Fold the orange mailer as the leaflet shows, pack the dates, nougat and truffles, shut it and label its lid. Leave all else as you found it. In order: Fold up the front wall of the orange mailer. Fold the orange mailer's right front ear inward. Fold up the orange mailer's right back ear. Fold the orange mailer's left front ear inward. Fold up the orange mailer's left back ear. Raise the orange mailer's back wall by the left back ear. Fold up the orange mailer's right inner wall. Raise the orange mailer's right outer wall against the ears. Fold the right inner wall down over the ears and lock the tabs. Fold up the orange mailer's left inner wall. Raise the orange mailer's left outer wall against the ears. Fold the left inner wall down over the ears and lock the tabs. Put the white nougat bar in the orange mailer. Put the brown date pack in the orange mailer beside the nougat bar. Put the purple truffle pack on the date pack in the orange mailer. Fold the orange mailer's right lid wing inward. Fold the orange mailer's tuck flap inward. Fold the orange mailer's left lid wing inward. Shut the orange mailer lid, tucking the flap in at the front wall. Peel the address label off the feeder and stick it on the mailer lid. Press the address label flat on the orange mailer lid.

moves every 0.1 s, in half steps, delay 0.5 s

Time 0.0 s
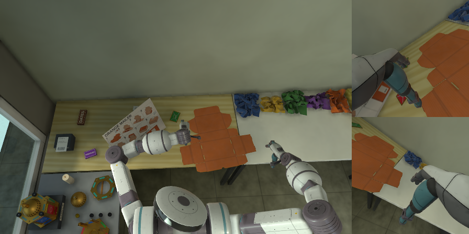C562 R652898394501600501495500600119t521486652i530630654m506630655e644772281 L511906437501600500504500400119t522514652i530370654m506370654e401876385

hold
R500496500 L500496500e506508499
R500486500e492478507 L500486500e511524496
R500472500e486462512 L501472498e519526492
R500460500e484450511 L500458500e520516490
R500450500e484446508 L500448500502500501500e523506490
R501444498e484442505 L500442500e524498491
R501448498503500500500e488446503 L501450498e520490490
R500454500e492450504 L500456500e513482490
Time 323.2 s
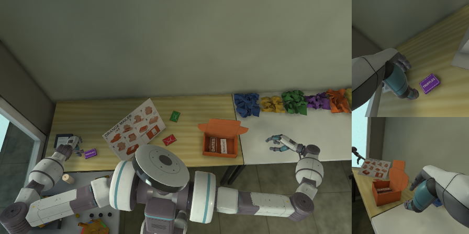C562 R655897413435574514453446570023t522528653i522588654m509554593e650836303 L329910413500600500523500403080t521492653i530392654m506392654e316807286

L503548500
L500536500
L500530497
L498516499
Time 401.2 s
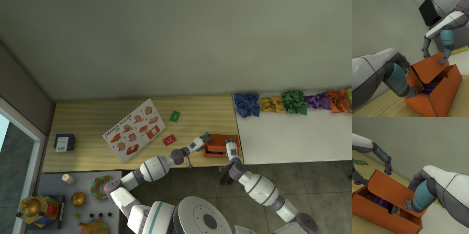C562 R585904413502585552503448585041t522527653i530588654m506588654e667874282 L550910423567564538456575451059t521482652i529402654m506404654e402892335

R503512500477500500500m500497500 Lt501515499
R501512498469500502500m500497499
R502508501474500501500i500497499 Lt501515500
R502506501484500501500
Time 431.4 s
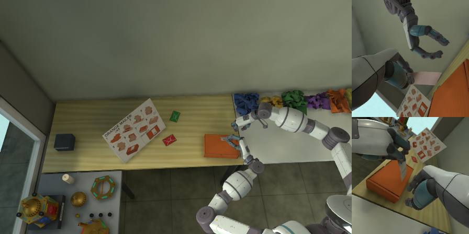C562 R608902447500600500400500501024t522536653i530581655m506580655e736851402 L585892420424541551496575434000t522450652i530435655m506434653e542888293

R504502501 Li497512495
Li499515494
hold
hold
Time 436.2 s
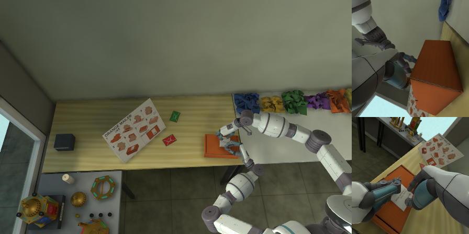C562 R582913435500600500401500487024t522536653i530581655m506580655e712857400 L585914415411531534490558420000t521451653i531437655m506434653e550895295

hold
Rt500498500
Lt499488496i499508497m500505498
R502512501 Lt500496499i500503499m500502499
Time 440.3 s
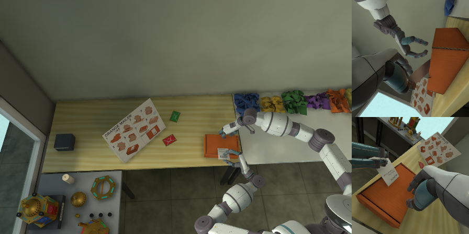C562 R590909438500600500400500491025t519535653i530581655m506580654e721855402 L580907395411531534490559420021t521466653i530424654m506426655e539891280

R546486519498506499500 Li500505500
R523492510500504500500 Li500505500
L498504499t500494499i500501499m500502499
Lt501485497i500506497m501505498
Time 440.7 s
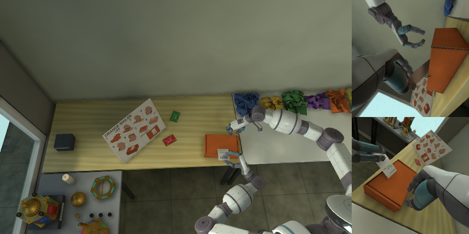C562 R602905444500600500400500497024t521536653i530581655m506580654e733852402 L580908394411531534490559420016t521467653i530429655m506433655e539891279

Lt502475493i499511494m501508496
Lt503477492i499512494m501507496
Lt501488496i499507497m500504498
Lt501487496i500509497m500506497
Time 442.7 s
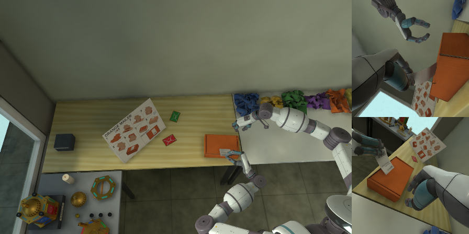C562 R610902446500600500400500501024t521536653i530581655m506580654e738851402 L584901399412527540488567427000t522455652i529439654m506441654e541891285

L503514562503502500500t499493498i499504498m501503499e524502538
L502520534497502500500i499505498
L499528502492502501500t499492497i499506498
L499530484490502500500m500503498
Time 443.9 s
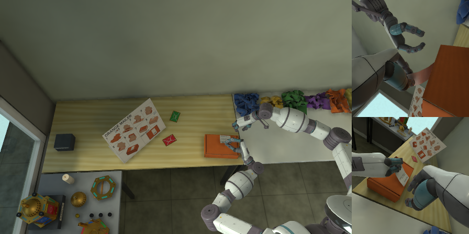C562 R610903446500600500400500501024t521536653i530581655m506580654e738851402 L585907419413526541486567427000t522456653i529439654m506441654e548893295

hold
hold
L500500500
R496502499
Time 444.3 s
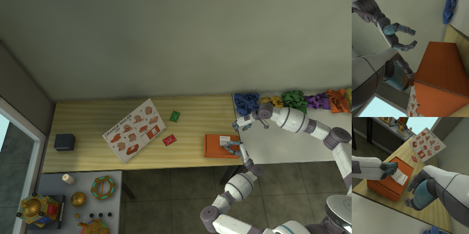C562 R610903447500600500400500501024t521536653i530581655m506580654e738851402 L585913416413530538486560421000t522456653i529439654m506440654e548894294

R476508489500496500500 L500498500500498503500
R452516477500492500500 L502498501501496506500
R440520470500490500500 L499498502
R438518469500490500500
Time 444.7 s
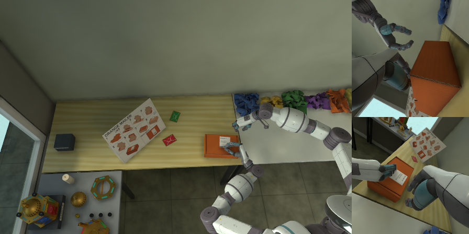C562 R610903447500600500400500501024t521536653i530581655m506580654e738851402 L585915416413531537486558420000t521456653i529439654m506441654e548894293

R438518469500490500500
R440522470500490500500e444506498
R443524473500488500500e447506498 L500500500
R450524477502488501500
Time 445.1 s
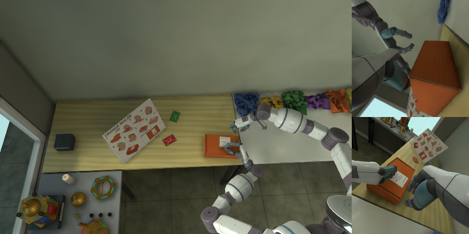C562 R604905444500600500400500498024t521536653i530581655m506580654e731853402 L585915416411529536486558420000t521456653i529439654m506440654e549894294

R464530481500490500500
R477530488500494500500
R489528494
R497526498
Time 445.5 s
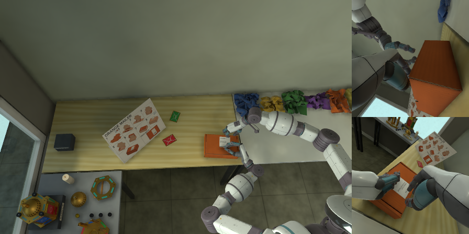C562 R591909437500600500400500490024t521536653i530581655m506580654e719855401 L585914416411529536486558420000t522456653i529439654m506440654e549894294

R500516500
Rm500501500
Lt499493498i500504499
Lt499494498i500503499
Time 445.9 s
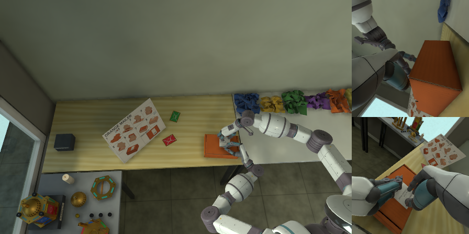C562 R584915434500600499401500484024t521536653i530581655m506580654e713858400 L585914416411529536486558420000t521456653i529439654m506440654e549894294

Rt500500501
Rt500501500i500498499
Rt500505499i500496499m500499500
Rt500507499i500495499m500498500
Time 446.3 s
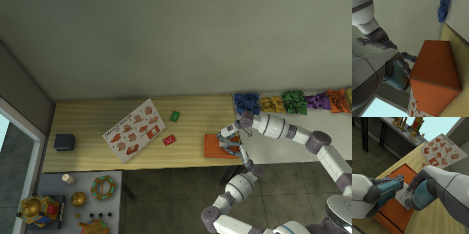C562 R584916434500600500401500484024t522535653i530581655m506580654e712858400 L585914416411529536486558420000t522456653i529439654m506441654e549894294

hold
Rt500506499i500499500
Rt500504499i500501500 Lt499497499i500502499m500501499
Rt500502500i500502501m500501500 L500500503t501500500i500501500m500501500
Rt500501500i500502501 Lt500501500i500499500m500499500
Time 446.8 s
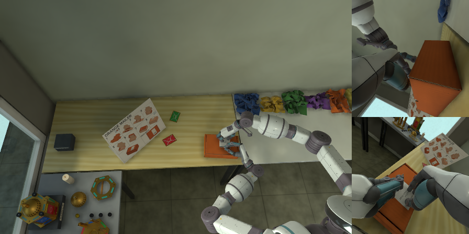C562 R584916434501600500401501484022t521536653i530577654m506579654e712858400 L585914415411529536486558420000t521456653i529439654m506441654e549894294

Ri500502500 L499498504t500501500i500499500
Rt500501500 L499498504t500501500i500498500m500498500
Rt499500500i500501500 L499498504t500501500i500498500m500498500
Rt500499500 Lt500505500i500494500m500494500
L499498504t500509499i500487500m500488500
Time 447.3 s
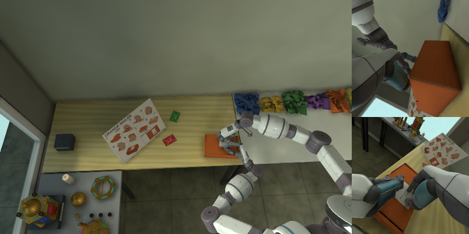C562 R584916434501600500401501484020t522537653i530577654m506578654e712858400 L585914416411529536486558420000t521457653i529439654m506440654e549894294

Ri500501500 Lt500514500i500483501m500487500
L499498504t500513500i500488501m500486501
Rt500501500 Lt499510500
Rt500502500i500499500 Lm500495500
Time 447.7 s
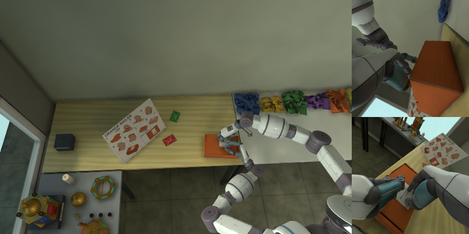C562 R584916434501600500401501484022t522537653i530579654m506579654e712858400 L585914416411529536486558420000t522459653i529437654m506438654e549894295

Rt500503500i500498500 Lt498502500i500499500
hold
Lt498499500
Rt500502500 Lt497498500
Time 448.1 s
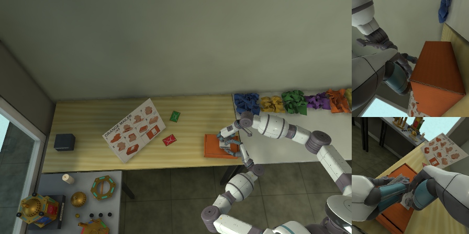C562 R584916434501600500401501484023t522536653i530580654m506579654e712858400 L585913417411529536486558420030t523472653i529421655m506423655e549894295

Rt500501500i500501500 Lt497497500
Rt500498500i500502500m500501500 Lt497497500
hold
Lt498498500
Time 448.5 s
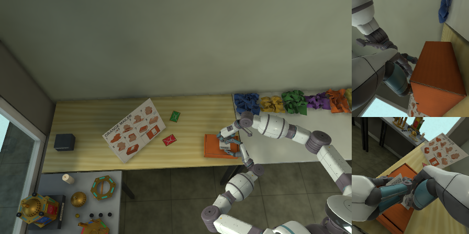C562 R584916434501600500401501484021t522537653i530578654m506579654e712858400 L585913417411529536486558420034t523475653i530420655m506420654e549894295

Rm500501501 L499502494
Rt499498501 L498502489
L498500486
L500498487
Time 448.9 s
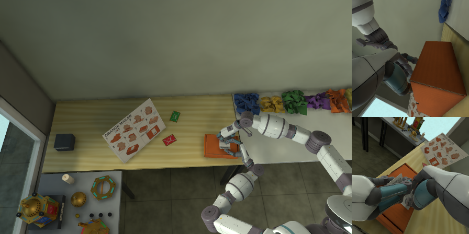C562 R584916434501600500401501484022t522537653i530579654m506580654e712858400 L585913417411529536486558420031t521471653i530420655m506420654e549894295

L500500490
Lt497501500
Lt501500500
Rm500502501 L500502503t501499500
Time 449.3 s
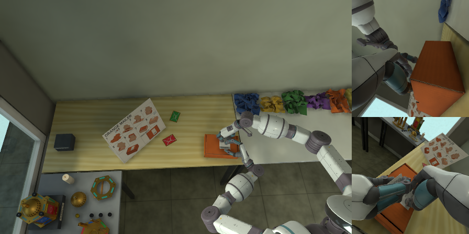C562 R584916434501600500401501484023t522536653i530580654m506579654e712858400 L585914415411529536486558420029t523469653i530420655m506420654e548894294

Lt501498500
Lt501497500
Lt501497500
L499502504t501497500
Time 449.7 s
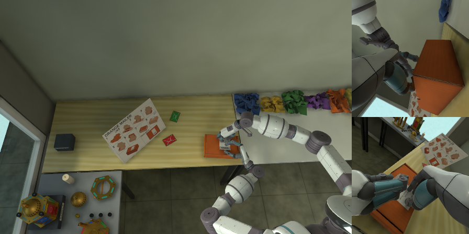C562 R584916434500600500401500484023t522536653i530580654m506580654e712858400 L585913413411529536486558420029t520469653i530420655m506420654e548894293

hold
Rt498498501
hold
Rm499502500
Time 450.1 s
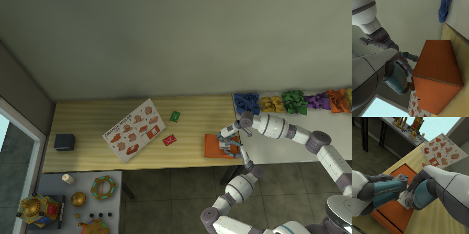C562 R584916434500600500401500484023t522536653i530580654m506580655e712858400 L585913414411529536486558420027t521467653i530420655m506420654e548894293

Rt498497500m499502500 L498502496
L498502489e492496497
Rm500499500 L499502484e490496493
L498500483e493498490
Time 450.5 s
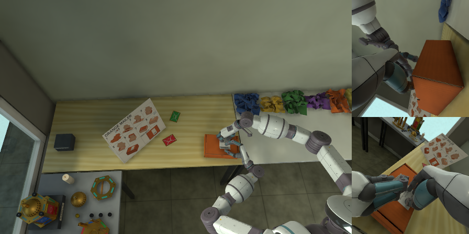C562 R584916434500600500401500484023t522536654i530580654m506580655e712858400 L585913414411529536486558420024t522464653i530420655m506420654e548894293

L498502486e496500489
Rm501500500
Rm501500500
hold
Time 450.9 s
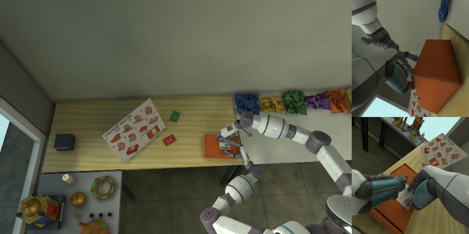C562 R583916434501600500401500484024t521536653i530580654m505581654e712858400 L585913412411529536486558420024t522464653i530420655m506420654e547894292

hold
L491490471t500504500i500496500m500496500
L484478441t500503500i500498500m500497500
L474470428t500505500i500495500m500495500e457480448
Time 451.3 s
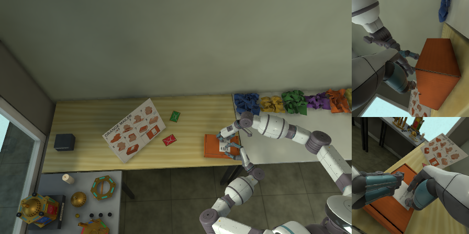C562 R583916434500600500401500484024t521536653i530580654m506581654e712858400 L585913410411529536486558420024t522464653i530420655m506420654e546894291

R502510501t498497501 L466466435t500507500i500493500m500493500e454472451
R502498501 L456464442t500510500i500490500m500490500e453468450
R501486498 L452464447t500501500i500499500m500499500e452464447
R500480483t499499500 L446462452499504502500t500501500i500499500m500499500e447454441
R499480467t501502499 L440460460500508500500t500503500i500497500m500498500e441440436
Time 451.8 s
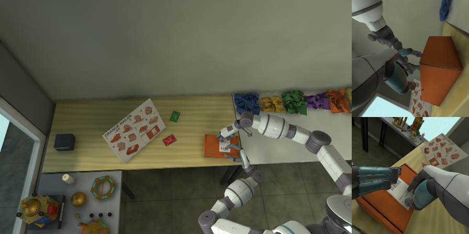C562 R583916434500600500401500484024t522536653i530580654m506580654e712858400 L583910402411529536486558420030t521467653i530417655m506417654e541892284

R501498456 L430464473500516500500t500508500i500492500m500492500e435424429
R499510462 L422466487500522500500t500508500i500492500m500492500e435410424
R498524476 L419470495500526500500e438404419
R498532489 L420470497500528500500e445402419
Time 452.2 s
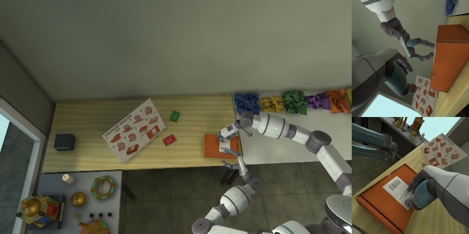C562 R584915433500600500401500484026t520533654i530580654m506581654e713857400 L574903390412529537486558420043t521474653i530411655m506410654e530884272

R500522497 L420468497500528500500e453400420
R502510501 L418468496500528500500
L417468498500528500500
R500508500 L423472500498526499500
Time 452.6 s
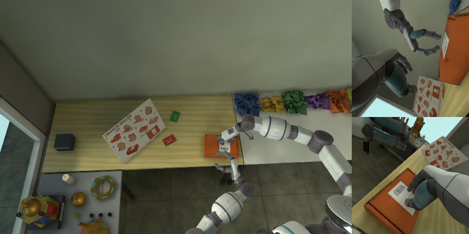C562 R583914425500600500401500484024t521536653i530580654m506581654e716859400 L560895385417529548476558422057t521480653i530403655m506403654e517866257

R500496500m499500500 L449482502498518499500
R501484496
R499478484
R500480470
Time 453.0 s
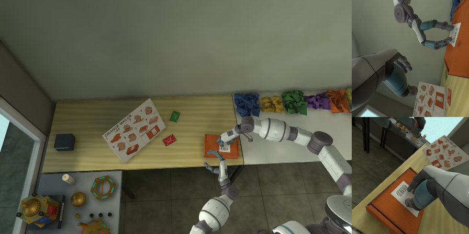C562 R583917425500600500401500484024t521536653i530580654m506581654e715860399 L544888385428528563460558429060t521482653i530402655m506402655e509847240

R500498460e510496500
R499512462m501500500e508502499
R498522476
R500530490
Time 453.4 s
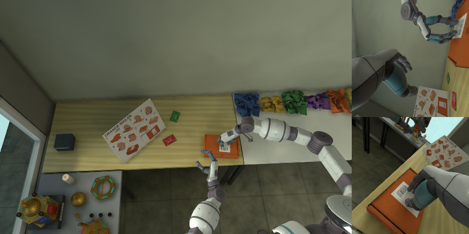C562 R583915424500600500401500484024t521535653i530580654m505580654e716859400 L536885386435529570453558433060t521482653i530402655m506402655e508840235

R500520500
hold
hold
R500510500
